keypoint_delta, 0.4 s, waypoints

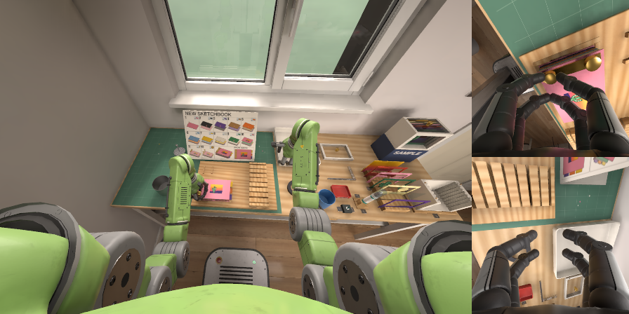R 238 643 458, -3 97 26, 5 -25 97, 39, tips 19 -28 147, 18 28 147, -18 28 147, -18 -28 147. L -177 762 309, 13 99 -5, 44 -1 90, 15, tips 19 15 146, 18 -16 146, -18 -6 142, -18 5 142. Base. Head 2 55. Camera 831, 0 82 58, 100 0 0

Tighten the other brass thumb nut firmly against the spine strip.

R500500500t500500500i500500500m500499500r500501500 L501501500491500471493499507t499484493i500525489m500513493r500486493 B500500500
